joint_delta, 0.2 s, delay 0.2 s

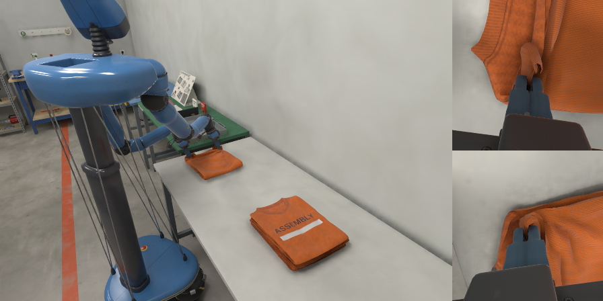R joints -16 37 52 -17 -84 46, 658 -122 40, 16 -26 -95, -51 -85 15, 4. L joints -26 5 100 9 -87 -2, 470 -16 41, 20 -27 -94, -51 -85 14, 4. Torso joints 700. Base. Camera -733 -1108 902, 74 49 -46, 53 -85 -5

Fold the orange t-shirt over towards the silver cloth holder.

R494514480499503508540 L514504502507490489540 B500500500
